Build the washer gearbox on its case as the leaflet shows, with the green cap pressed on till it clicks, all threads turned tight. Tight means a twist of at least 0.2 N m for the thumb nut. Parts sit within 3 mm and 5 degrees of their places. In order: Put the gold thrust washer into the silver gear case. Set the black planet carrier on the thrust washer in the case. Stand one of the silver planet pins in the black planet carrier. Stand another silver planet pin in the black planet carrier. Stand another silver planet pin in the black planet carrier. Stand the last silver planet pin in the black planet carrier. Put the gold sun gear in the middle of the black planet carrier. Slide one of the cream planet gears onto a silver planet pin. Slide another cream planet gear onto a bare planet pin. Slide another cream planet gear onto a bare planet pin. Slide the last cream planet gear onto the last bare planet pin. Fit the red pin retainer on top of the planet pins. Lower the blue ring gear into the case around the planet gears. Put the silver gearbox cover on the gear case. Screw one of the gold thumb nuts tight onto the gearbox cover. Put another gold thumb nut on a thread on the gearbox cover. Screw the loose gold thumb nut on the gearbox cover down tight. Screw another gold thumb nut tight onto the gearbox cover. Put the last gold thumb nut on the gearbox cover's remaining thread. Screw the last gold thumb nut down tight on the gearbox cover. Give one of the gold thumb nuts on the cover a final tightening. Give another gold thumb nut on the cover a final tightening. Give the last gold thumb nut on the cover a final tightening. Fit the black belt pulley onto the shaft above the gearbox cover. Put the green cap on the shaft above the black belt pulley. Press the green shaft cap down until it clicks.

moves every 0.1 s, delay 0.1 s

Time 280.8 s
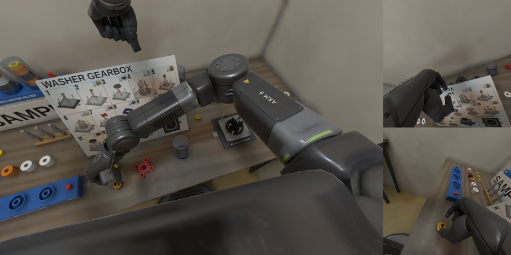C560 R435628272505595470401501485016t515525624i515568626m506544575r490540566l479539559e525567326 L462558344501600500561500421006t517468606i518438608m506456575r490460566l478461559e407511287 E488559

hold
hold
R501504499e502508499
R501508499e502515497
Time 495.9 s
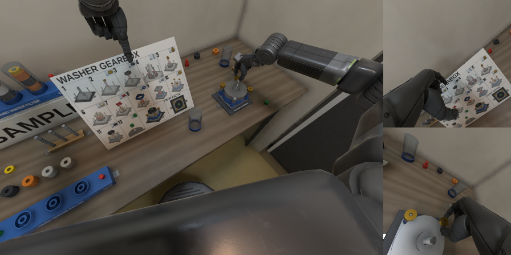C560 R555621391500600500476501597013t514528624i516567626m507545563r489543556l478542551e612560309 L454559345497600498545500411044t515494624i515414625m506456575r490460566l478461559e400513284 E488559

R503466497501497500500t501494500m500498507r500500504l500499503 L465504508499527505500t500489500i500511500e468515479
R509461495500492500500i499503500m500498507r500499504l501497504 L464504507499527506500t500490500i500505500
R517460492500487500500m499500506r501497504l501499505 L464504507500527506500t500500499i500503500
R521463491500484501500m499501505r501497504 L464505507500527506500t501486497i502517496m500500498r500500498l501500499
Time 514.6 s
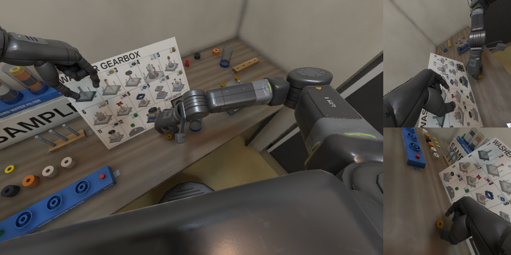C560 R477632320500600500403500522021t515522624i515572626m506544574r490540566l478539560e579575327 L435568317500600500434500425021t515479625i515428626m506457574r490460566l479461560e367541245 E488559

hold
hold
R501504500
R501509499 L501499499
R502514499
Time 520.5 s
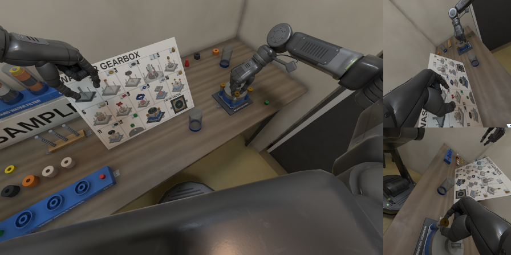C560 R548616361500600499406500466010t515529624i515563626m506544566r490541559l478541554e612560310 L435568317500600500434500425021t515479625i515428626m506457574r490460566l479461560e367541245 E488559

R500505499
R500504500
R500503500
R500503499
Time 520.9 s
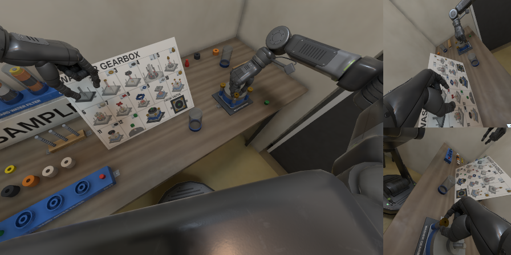C560 R548618361500600499406500466010t515529624i515563626m506544566r490541559l478541554e612560310 L435568317500600500434500425021t515479625i515428626m506457574r490460566l479461560e367541245 E488559

R500502499
hold
hold
hold
R500500499t501510497i501491497m500500499r500501499l500500499
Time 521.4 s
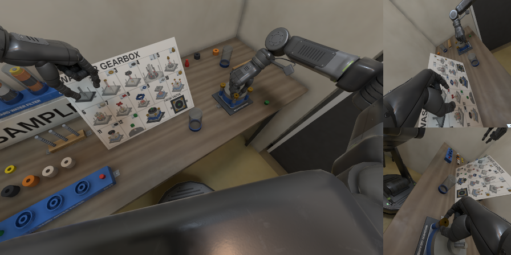C560 R548619361500600499406500466010t515529624i515563626m506544566r490541559l478541554e612561310 L435568317500600500434500425021t515479625i515428626m506457574r490460566l479461560e367541245 E488559

R500502499t501511497i501490497m500501498r500501498l500501498
R500503499t501512497i501489497m500501498
R500502499500503500500i502489497m500501498r500501498
R500501499501523500500
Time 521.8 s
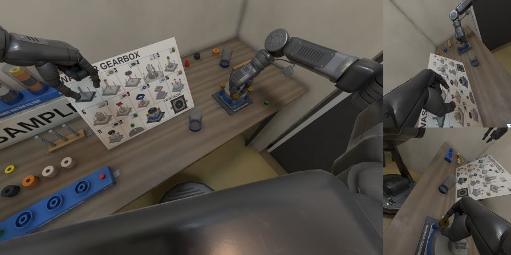C560 R548620361500600499406500466009t515530624i515563626m506545564r490542557l478541552e612561310 L435568317500600500434500425021t515479625i515428626m506457574r490460566l479461560e367541245 E488559

R501500499501544499500r500501499l500500499
R502499498501553500500
R502499499501550500500
R501500499500546500500
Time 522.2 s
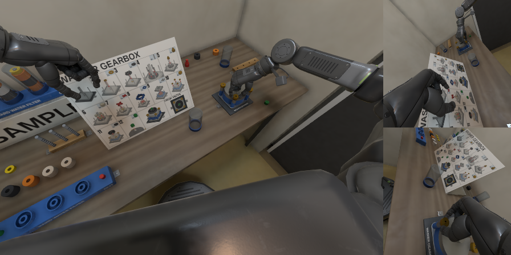C560 R549621361501600500400501510009t514530624i516563626m506545563r490543556l478542551e619560302 L435568317500600500434500425021t515479625i515428626m506457574r490460566l479461560e367541245 E488559

R501500499500543500500e511489485
R501500499500541500500
R501499499501538500500
R501499499501526500500t503510497m500500499
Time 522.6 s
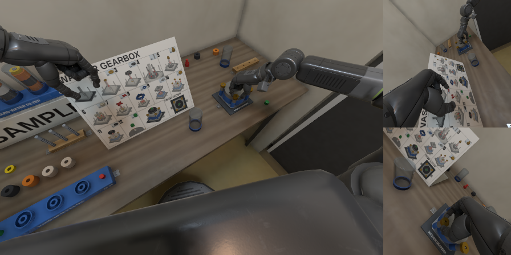C560 R549620361500600500426500567009t514531624i516564626m506545563r490543556l478541551e624556296 L435568317500600500434500425021t515479625i515428626m506457574r490460566l479461560e367541245 E488559

hold
R501499499500503500500
hold
hold
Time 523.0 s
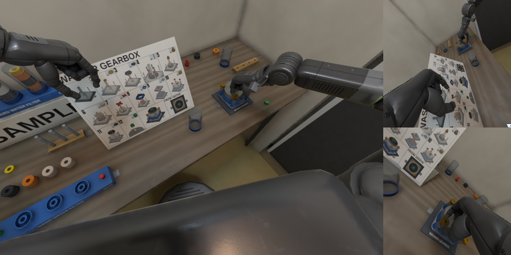C560 R549620361499600500438499578009t515531624i516564626m506545562r490543556l478541551e625556295 L435568317500600500434500425021t515479625i515428626m506457574r490460566l479461560e367541245 E488559

hold
Rt501505499i500494498
Rt501500500i500499500
Rt500499500i500501500
Rt500498500i500501500
R500500500t500498500i500501500
Rt500497500i500502500
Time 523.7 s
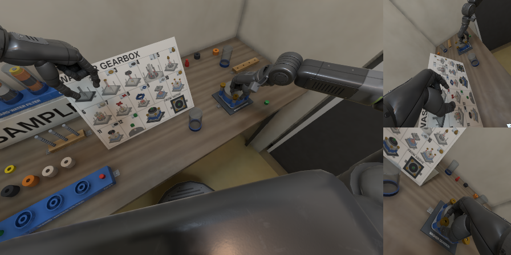C560 R549620361500600500438500578012t515529624i515567626m506545562r490543556l478541551e625556295 L435568317500600500434500425021t515479625i515428626m506457574r490460566l479461560e367541246 E488559

Rt500496500i500504499m500499504r500499502l501499503
Ri500503499m500499506r500498506
Ri500501499m500500506r500500505l501498504
Rm500500506r500500502l500499505
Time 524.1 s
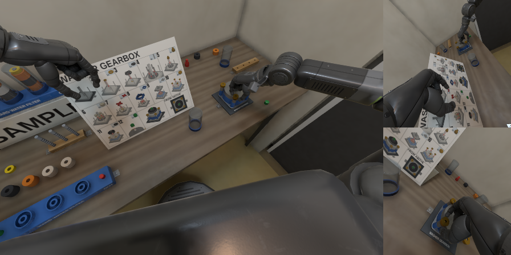C560 R549620361500600500438500578017t515525624i515570625m506544567r490541560l478540554e625556295 L435568317500600500434500425021t515479625i515428626m506457574r490460566l479461560e367541246 E488559

Ri500499500m500499505r500500502l500500503
Rm500499504l500500503
R497499498m500500502r500500502
R492499494m500500502r500500502
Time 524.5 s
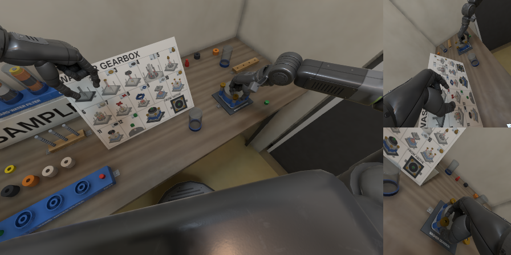C560 R549620361500600500438500578017t515525624i515570625m506543573r490541563l478539558e625556295 L435568317500600500434500425021t515479625i515428626m506457574r490460566l479461560e367541246 E488559

R493499488m500500501r500500502l501500501
R500499484
R512499490r500499501
R523499504r500499501
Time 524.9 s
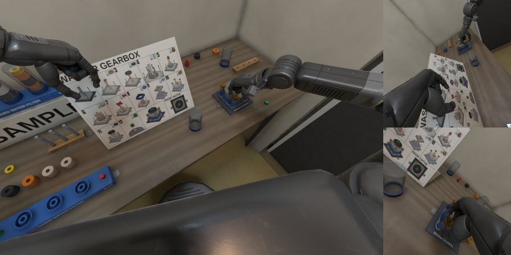C560 R547620358500600500438500578017t515525624i515570625m506543574r490541565l479539559e625556294 L435568317500600500434500425021t515479625i515428626m506457574r490460566l479461560e367541245 E488559

R518500520
R505500532i499494499
R485501523i499490499
R472499504i499496499
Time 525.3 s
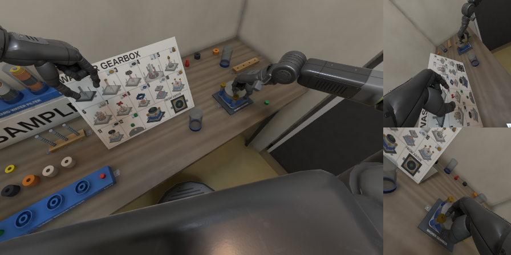C560 R551620364500600500438500578017t515525624i515570625m506543574r490540565l479539559e625556294 L435568317500600500434500425021t515479625i515428626m506457574r490460566l479461560e367541246 E488559

R478499484i500499500r500501502
R495500472i500501500r500501502
R515499477t505506500
R528499496t502502500
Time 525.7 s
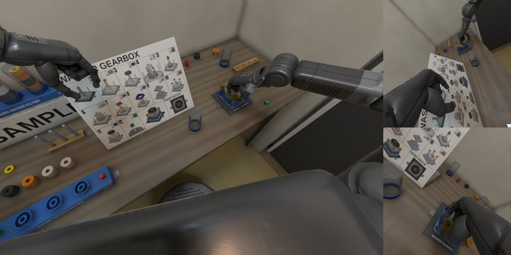C560 R547620358500600500438500579017t514524624i515569625m506543574r491540566l479539559e624557296 L435568317500600500434500425021t515479625i515428626m506457574r490460566l479461560e367541245 E488559

R521499516
R505501531
R484501523i500491499
R471499504
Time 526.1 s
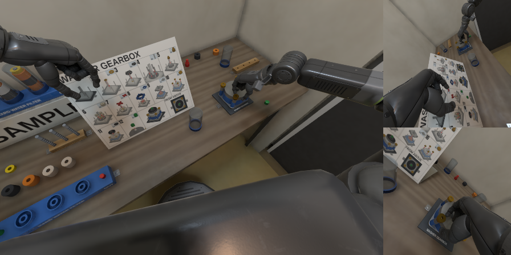C560 R551621364500600500438500578017t515525624i515570625m506543574r491540566l479539559e625557294 L435568317500600501434500425021t515479625i515428626m506457574r490460566l479461560e366541246 E488559

R477499484i500499500r499501501
R495500472r499501502
R515499477i500501500
R528498496
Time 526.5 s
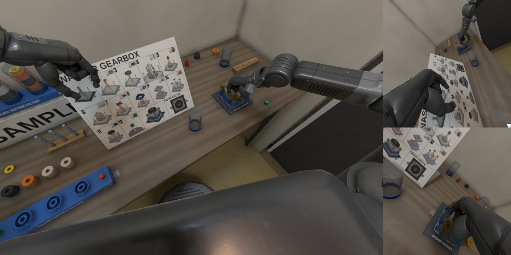C560 R546621360500600500438500578018t515523625i515568625m506543574r490540565l479539559e624558296 L435568317500600500434500425021t515479625i515428626m506457574r490460566l479461560e367541245 E488559

R520499516
R505500531i499494499
R484501523i500490499
R471499504i500497500
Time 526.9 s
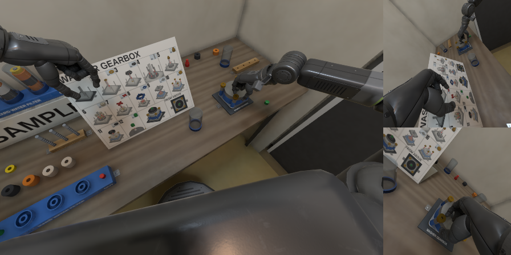C560 R551620364500600500438500578017t515525624i515570625m506543574r490539566l479539559e625557294 L435568317500600501434500425021t515479625i515428626m506457574r490460566l479461560e366541246 E488559

R477499483e497498505
R495500471t502502500i500501500r500502502
R515499477t504506500
R528500496t501502500
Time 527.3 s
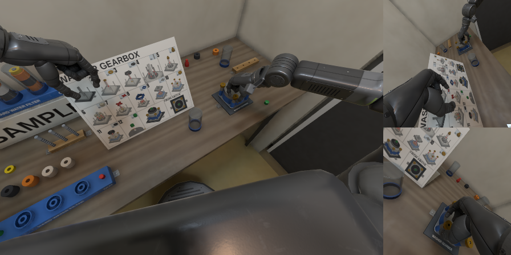C560 R547620358500600501438499578017t515524625i515569625m506543574r490540566l479539559e624557296 L435568317500600500434500425021t515479625i515428626m506457574r490460566l479461560e367541245 E488559

R520499517
R505500531i499494499
R485501523t500499500i499491499
R472500503
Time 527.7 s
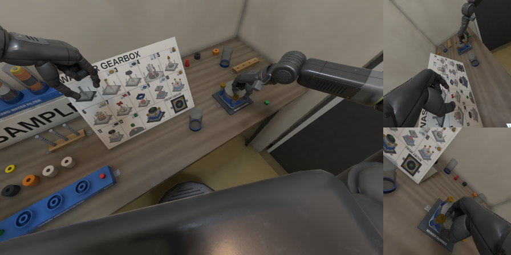C560 R551621364500600500438500578016t515525625i515570625m506543574r490540566l479539559e625557294 L435568317500600501434500425021t515479625i515428626m506457574r490460566l479461560e366541246 E488559

R477499484i500499500r499501501
R495500472i500501500r499501502
R516499478t504505499
R529499496t501502499
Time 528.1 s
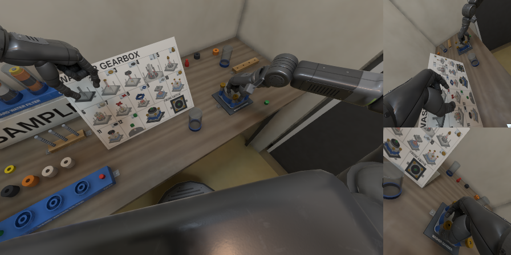C560 R547621358500600500438500579018t515523625i515569625m506543574r490540566l479539559e624558296 L435568317500600500434500425021t515479625i515428626m506457574r490460566l479461560e367541245 E488559

R520499516t500501500
R505500531i499493499
R483501523i500490499
R471500504i500497500
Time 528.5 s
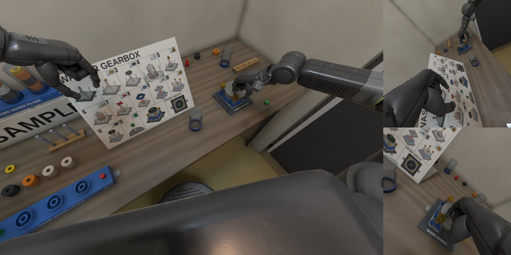C560 R551621364500600500438500578017t515525624i515570625m506543574r490540566l479539559e625557294 L435568317500600501434500425021t515479625i515428626m506457574r490460566l479461560e366541246 E488559

R477499484r500501501
R495499472i500501500r500501502
R515499478r500501501
R528499496
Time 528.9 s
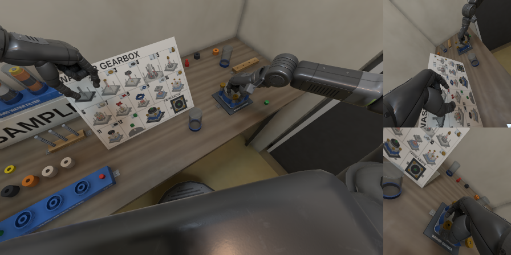C560 R547621358500600500438500579017t515524625i515569625m506543574r490540566l479539559e624558296 L435568317500600500434500425021t515479625i515428626m506457574r490460566l479461560e367541245 E488559

R520499516e501494499
R505500530i499494499
R484500523i500491499
R472500503i500497500
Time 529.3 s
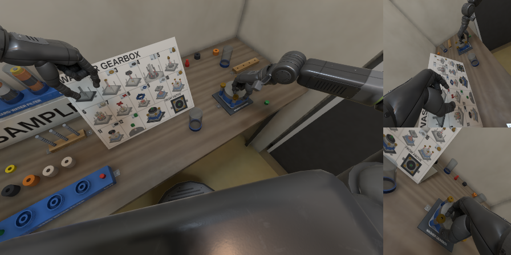C560 R552620363500600500438499578017t515525624i515571625m506543574r490540566l479539559e625557294 L435568317500600501434501425021t515479625i515428626m506457574r490460566l479461560e367541246 E488559

R477500484i500499500r500501501
R495501472i500501500r500501502
R515499478
R528499496
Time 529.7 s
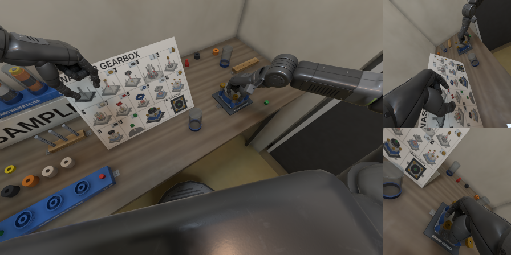C560 R546621360500600501438499578018t514523625i515569625m506543574r490540566l479539559e624557296 L435568317500600500434500425021t515479625i515428626m506457574r490460566l479461560e367541245 E488559

R520499516
R505500530i499494499
R490500527i499490499
R489499517i500496500
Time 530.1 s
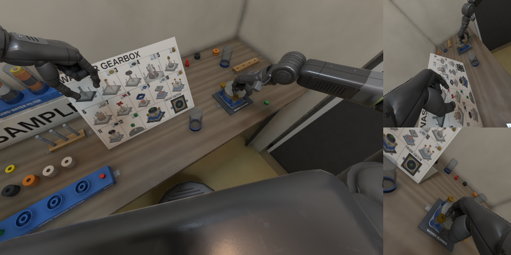C560 R551621364500600500438500578017t515525624i515570625m506543574r491540566l479539559e625557294 L435568317500600501434500425021t515479625i515428626m506457574r490460566l479461560e366541246 E488559

R494499508i500499500r499501501
Ri500501500
Rr499502503
R494499504r499503504
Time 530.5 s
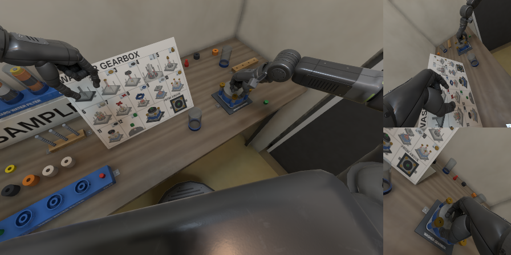C560 R550621367500600501439499579016t515525624i515568625m506543574r490537562l479539559e623558298 L435568318500600501434500425021t515479625i515428626m506457574r490460566l479461560e366541247 E488559

R484499496r499504505
R476499486r499504506
R485499476r499504506
R505499471
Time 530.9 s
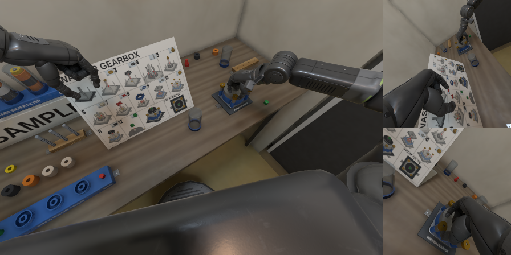C560 R545621363500600501439499579022t510519625i515569625m506543574r490540566l479539559e622558298 L435568318500600500434500425021t515479625i515428626m506457574r490460566l479461560e366541246 E488559

R523499486t504505499r501500500
R527499505t501501500
R512500524r500499499
R495501530i499491499r500499499e486502523
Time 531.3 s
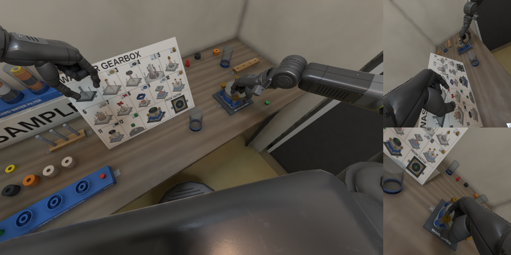C560 R552620360500600501438499578020t516525624i515576626m506543574r490541567l479539559e627557292 L435568317500600501434501425021t515479625i515428626m506457574r490460566l479461560e367541246 E488559

R476500514i500493499e484503525
R473499493i500499500e491500514
R485499477
R505499472
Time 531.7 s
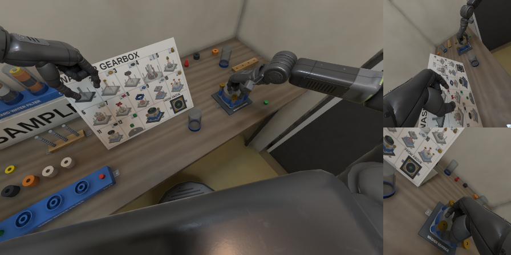C560 R545621363500600501438499579021t512520625i515568625m506543574r490540566l479539559e622558298 L435568317500600500434500425021t515479625i515428626m506457574r490460566l479461560e366541246 E488559

R524498487t502504499
R527499506t500501500
R513500524
R494501530i499490498
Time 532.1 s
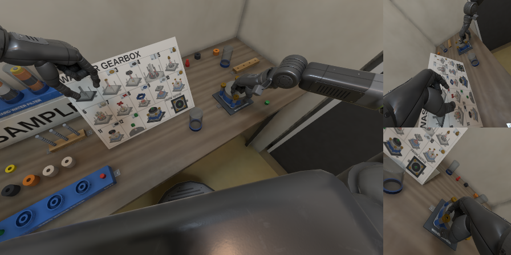C560 R552620360500600501438499578020t515525624i515577626m506543574r490540566l479539559e627556292 L435568317500600501434501425021t515479625i515428626m506457574r490460566l479461560e367541246 E488559

R476500514i500493499
R473500493i500499500
R485499477r499501502
R505499472i500501500r500501501
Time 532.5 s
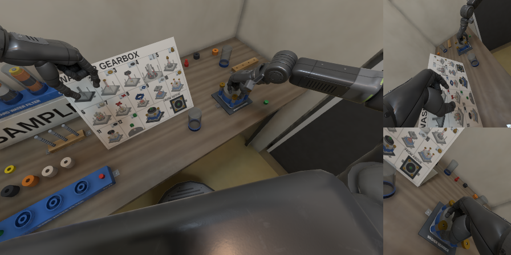C560 R545621363500600500438499579021t511520625i515568625m506543574r490540566l479539559e622558298 L435568317500600500434500425021t515479625i515428626m506457574r490460566l479461560e366541246 E488559

R523498486t503504499
R527499506t501501500
R513500525
R495501530i499491499
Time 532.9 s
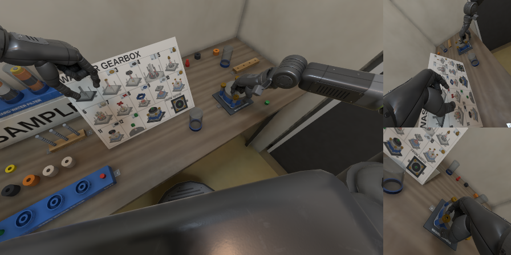C560 R551620359499600501437499578020t515525624i516577626m506543574r491540566l479539559e627557292 L435568317500600500434501425021t515479625i515428626m506457574r490460566l479461560e367541246 E488559

R476500514i500493499
R472499493i500498500e491501514
R485499478r499502503
R505499472i500501500
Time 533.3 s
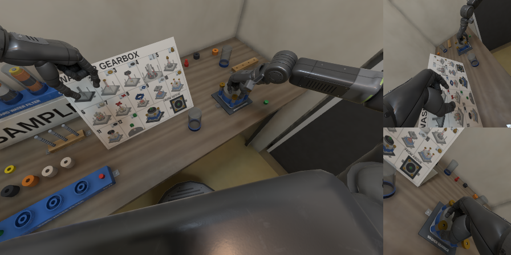C560 R545621363500600500438499579021t512520625i515568625m506543574r491540566l479539559e622558298 L435568317500600500434500425021t515479625i515428626m506457574r490460566l479461560e366541246 E488559

R524500486t502504499
R527499506t500501499
R513500524
R495501530i499491499
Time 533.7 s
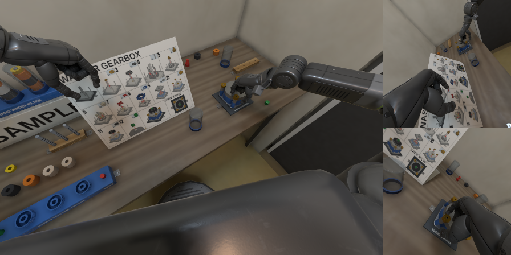C560 R552620360500600501438499578020t515525624i515577626m506543574r490540566l479539559e627556292 L435568317500600501434501425021t515479625i515428626m506457574r490460566l479461560e367541246 E488559

R476500514i500493499
R472499493i500498500
R485498478i500501500
R505499472t504504500i500501500
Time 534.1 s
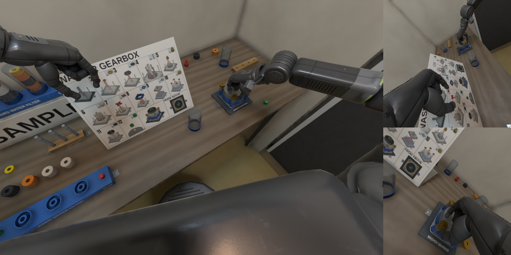C560 R545621363500600500438500579021t511520624i515568625m506543574r490540566l479539559e622558298 L435568317500600500434500425021t515479625i515428626m506457574r490460566l479461560e366541246 E488559

R524499486t503504500
R527499506t501501500
R513500525
R495501530i499491499e486502523
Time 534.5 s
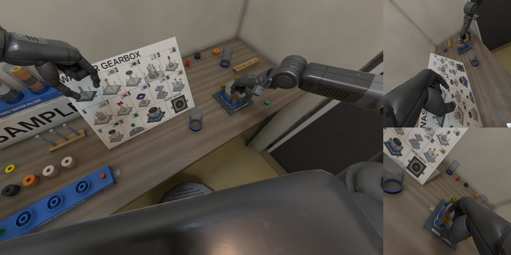C560 R551620358499600501437499578020t515525624i516577626m506543574r490540566l479539559e627557292 L435568317500600500434501425021t515479625i515428626m506457574r490460566l479461560e367541246 E488559

R476500514i500494499e485503524
R473499493i500498500e491500514
R485499478i500500501
R505499472i500501500
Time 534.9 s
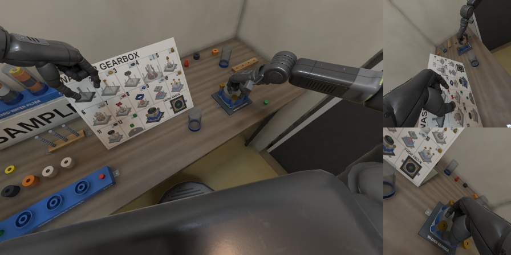C560 R545621363500600500438499579021t512520624i515569625m506543574r490540566l479539559e622558298 L435568317500600500434500425021t515479625i515428626m506457574r490460566l479461560e366541246 E488559

R523498486t502504500
R527499506t501501500
R513500525
R495501530t500499500i499491499
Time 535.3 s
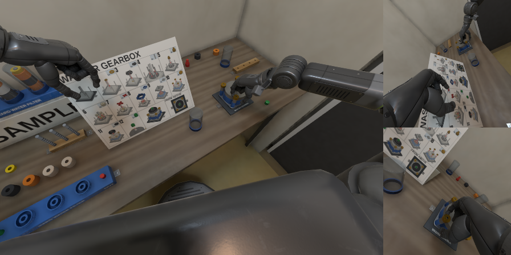C560 R551621358499600501437499578020t515525624i516577626m506543574r490540566l479539559e627556292 L435568317500600501434501425021t515479625i515428626m506457574r490460566l479461560e367541246 E488559

R476500514i500493499
R472499493i500498500
R485498478
R505499472t504505500
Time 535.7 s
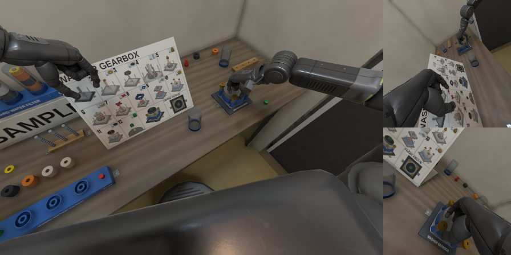C560 R545621363500600501438499579021t512520625i515568625m506543574r490540566l479539559e622558298 L435568317500600500434500425021t515479625i515428626m506457574r490460566l479461560e366541246 E488559

R524499486i500501500
R527499506t500501500
R513500525i499497500
R495501530i499491499
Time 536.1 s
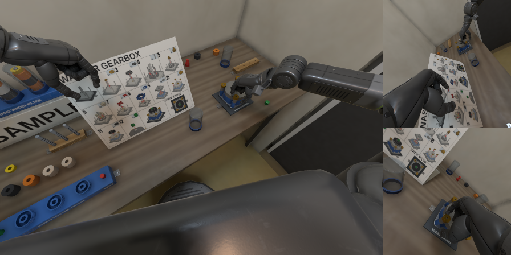C560 R551621358499600501437499578020t515525624i516577626m506543574r490540566l479539559e627557292 L435568317500600500434501425021t515479625i515428626m506457574r490460566l479461560e367541246 E488559

R476500514i500493499
R473499493i500498500e491499514
R485499478r499501502e502497497
R503499470t504504500i500501500r500501501
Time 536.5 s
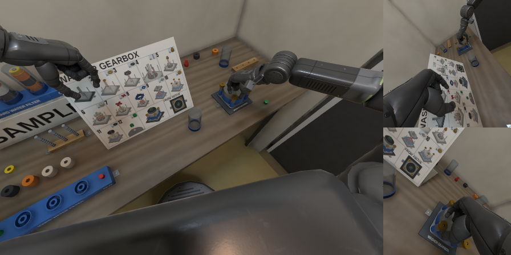C560 R545621363500600501438499579021t512520625i515568625m506543574r490540566l479539559e622558298 L435568317500600500434500425021t515479625i515428626m506457574r490460566l479461560e366541246 E488559

R512499477
hold
hold
hold
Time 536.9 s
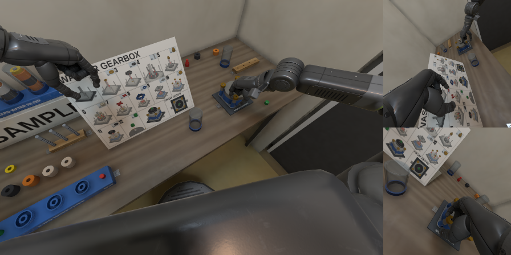C560 R548621356500600501438499578018t515525625i515572626m506543574r490540566l479539559e626556292 L435568317500600500434500425021t515479625i515428626m506457574r490460566l479461560e367541246 E488559

Ri500496500
R507500504i500495500
R518500512i500495499
R518500522i500494499
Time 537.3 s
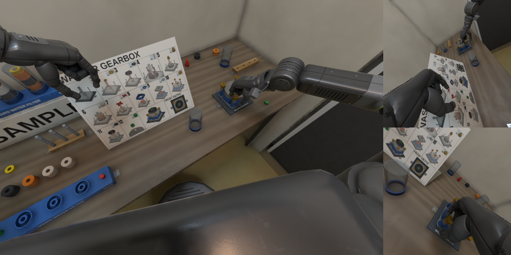C560 R549621356499600500437499578018t515525625i516572626m506543574r490540566l479539559e627556292 L435568317500600500434500425021t515479625i515428626m506457574r490460566l479461560e367541246 E488559

R506500533
R486501523i499488498
R472499503i500497499
R477499484i500502500r499501501
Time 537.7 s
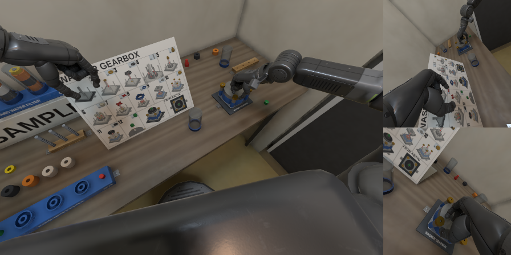C560 R549621365500600500439500579015t515525625i515566625m506543574r491539563l479539559e623557297 L435568317500600501434500425021t515479625i515428626m506457574r490460566l479461560e366541246 E488559

R495499473r499501502
R515499478
R528498496i500501500
R520499516
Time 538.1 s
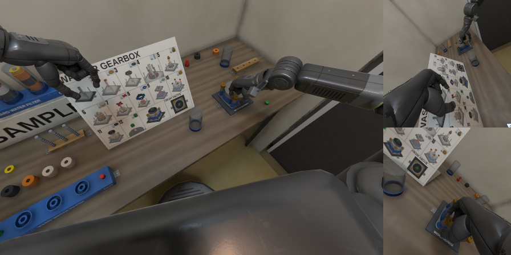C560 R549621357500600501438499578018t515524625i516571626m506543574r490540566l479539559e626557293 L435568317500600500434500425021t515479625i515428626m506457574r490460566l479461560e367541246 E488559

R505500531e489501518
R486501524i499490499e485502525
R472500504i500497500
R477499484i499500500r500501501
